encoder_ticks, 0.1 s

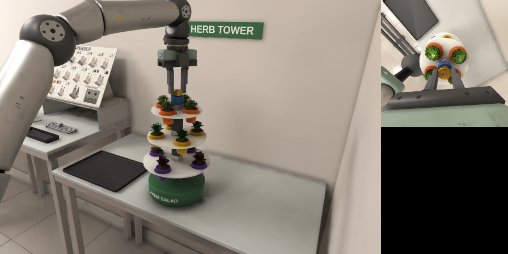R joints -18 39 -46 54 27 96 104, 638 -38 374, 1 0 -100, 85 -53 0, 31. Torso joints 435. Base. Camera -58 -470 560, 82 45 -35, 49 -87 2
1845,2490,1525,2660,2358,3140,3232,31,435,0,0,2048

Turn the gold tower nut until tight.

1816,2511,1447,2664,2408,3150,3512,23,437,0,0,2048
